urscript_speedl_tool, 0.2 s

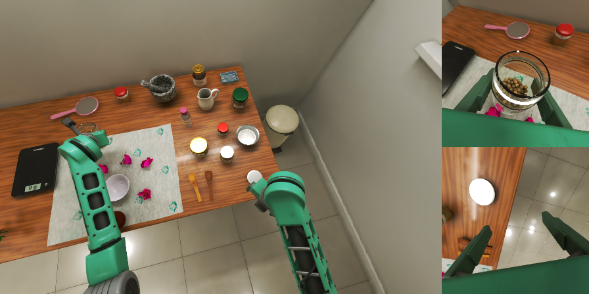R 144 646 43, -1 100 0, 68 1 -73, 104. L -507 612 287, -50 68 54, 85 26 46, 70. Base. Camera 744, 0 93 36, 100 0 0

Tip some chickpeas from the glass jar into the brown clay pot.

speedl(in_tool([0.000, 0.000, 0.000, 0.00, 0.00, 0.00]), a=5) # right
rq_move(0) # right
speedl(in_tool([-0.181, -0.076, -0.136, -0.18, -0.21, 0.57]), a=5) # left
rq_move(106) # left
set_base([0.000, 0.000, 0.00])
